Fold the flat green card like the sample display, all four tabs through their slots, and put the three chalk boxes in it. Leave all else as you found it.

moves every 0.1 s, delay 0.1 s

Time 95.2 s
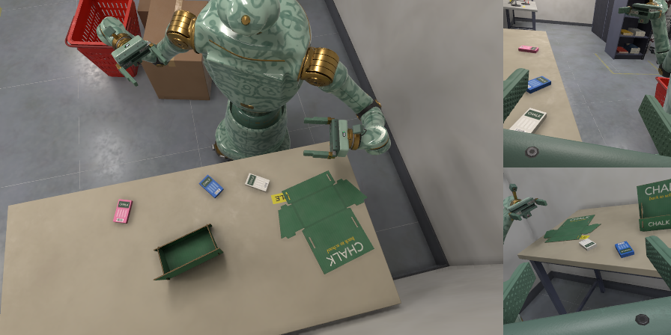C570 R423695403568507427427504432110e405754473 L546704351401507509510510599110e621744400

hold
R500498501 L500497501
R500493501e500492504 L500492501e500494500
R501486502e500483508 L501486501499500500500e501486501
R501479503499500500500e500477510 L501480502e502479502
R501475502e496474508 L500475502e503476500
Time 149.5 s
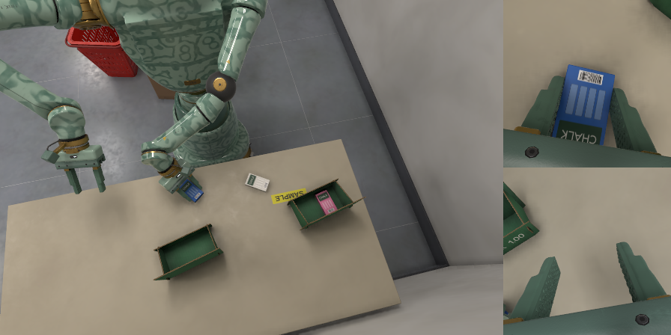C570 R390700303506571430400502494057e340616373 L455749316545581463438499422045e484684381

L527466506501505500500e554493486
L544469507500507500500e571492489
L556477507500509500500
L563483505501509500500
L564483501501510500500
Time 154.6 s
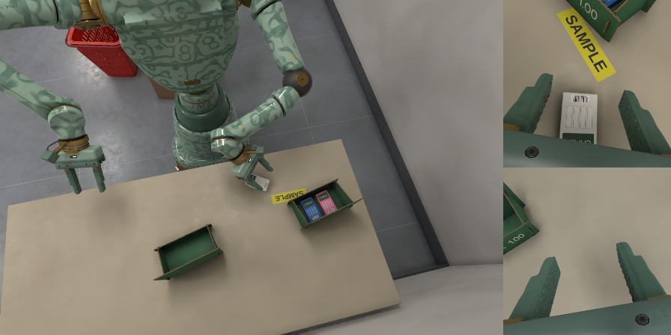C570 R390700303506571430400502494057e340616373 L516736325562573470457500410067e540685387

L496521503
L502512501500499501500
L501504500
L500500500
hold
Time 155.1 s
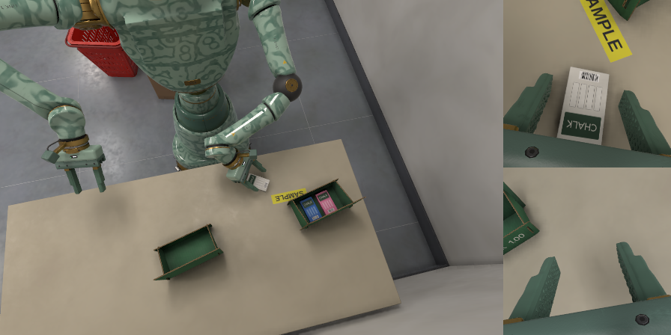C570 R390700303506571430400502494057e340616373 L513744327563574475464499407067e533690386

L500500500500500501497
L501506499501499501500
L503512497501498501496
L504515497
L505514498500499501500
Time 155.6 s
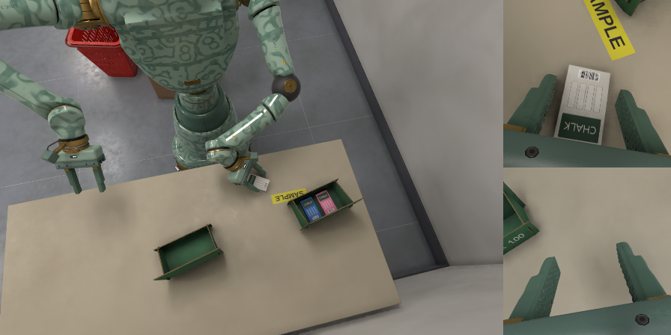C570 R390700303506571430400502494057e340616373 L514748326562575477466500406060e532691386

L504509500
hold
hold
L499500500500500500483
hold
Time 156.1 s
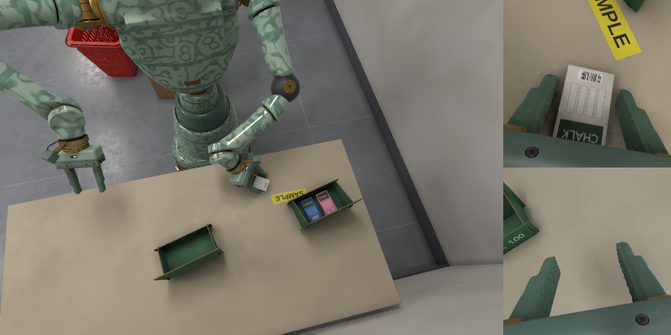C570 R390700303506571430400502494057e340616373 L515751325562575477466500406049e531692387

hold
hold
hold
L500499501500500500497
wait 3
L499491500
L500481500500501500500
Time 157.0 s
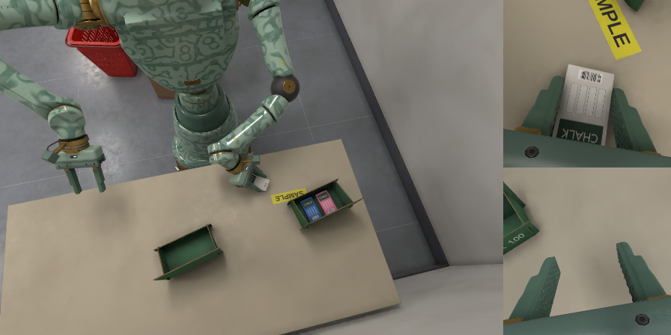C570 R390700303506571430400502494057e340616373 L515750325562575477466500406045e532691387

L509468497500505500500
L521460492500510500500
L536460485500516500500
L547466481500521500500
L555471478500523500500
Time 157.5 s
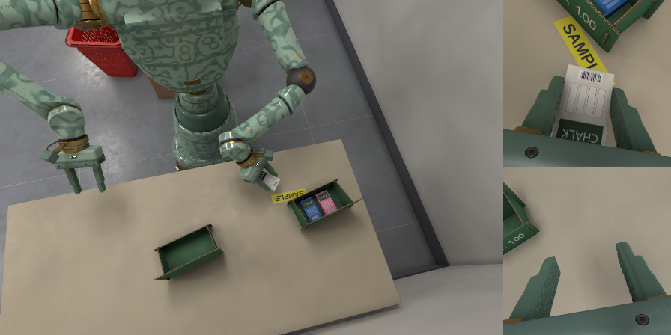C570 R390700303506571430400502494057e339616373 L528732320555575464446499416045e548682391

L557477478500525500500
L559485477500526500500
L558494477500526500500
L555503478500524500500
L546509481500521500500
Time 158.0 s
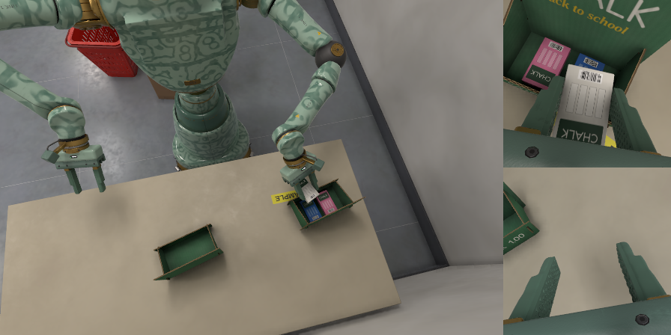C570 R390700303506571430400502494057e339616373 L557726307534576444415500447045e566673404

L530514486500513500500
L514516491499506500500
L503512496
L500506500
hold
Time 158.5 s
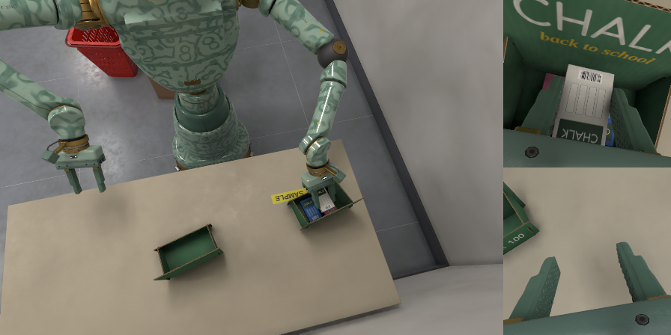C570 R390700303506571430400502494057e339616373 L566732303527575440409499458045e566674405

hold
L501505496
L502513492
L501525493
L500532498
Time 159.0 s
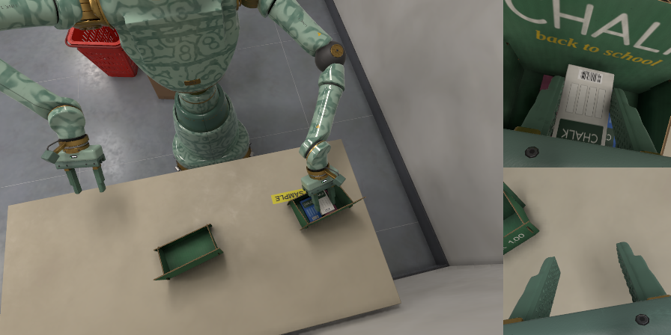C570 R390700303506571430400502494057e340616373 L566737300527575440409499458045e563677402

L500529501
L500518501500500500509
L499508501
L499503501
hold
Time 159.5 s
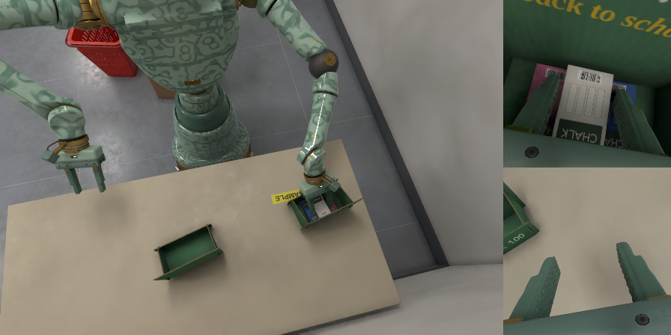C570 R390700303506571430400502494057e340616373 L566746300527575440409499458054e560681401

hold
hold
L500491501
L499481503
L497465508499500499500
L493454515498500499503e521478517
